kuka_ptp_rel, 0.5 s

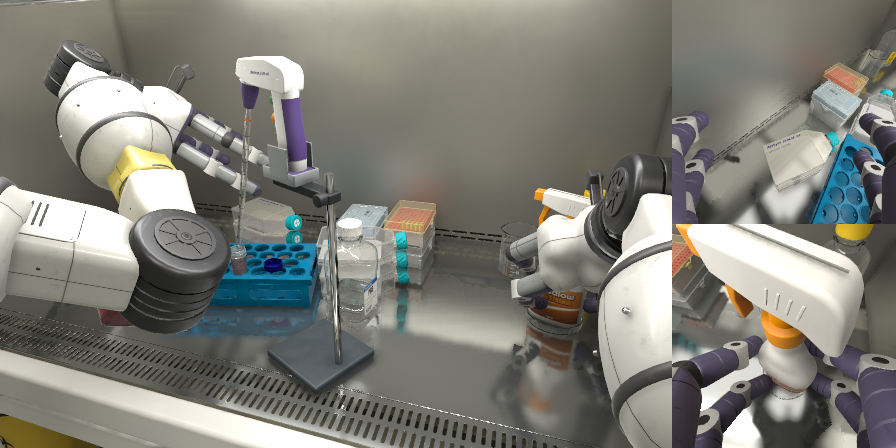R joints 57 9 -42 69 49 -66 82, 1001 2 73, 48 50 -72, 71 -71 -2, 50, tips 30 -40 235, 29 36 234, -29 50 235, -29 -30 232. L joints 60 -20 63 123 -14 -115 15, 737 592 219, 79 -14 -60, -18 -98 -1, 202, tips 29 117 235, 29 -117 234, -29 -117 234, -29 117 234. Torso joints 626. Camera 322 -328 501, 53 74 -41, 80 -60 -5

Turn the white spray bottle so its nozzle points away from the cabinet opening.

R: PTP_REL {A1 -1.95, A2 -1.74, A3 -1.19, A4 4.99, A5 -14.48, A6 -2.22, A7 19.00}
R: GRIP(34.8)
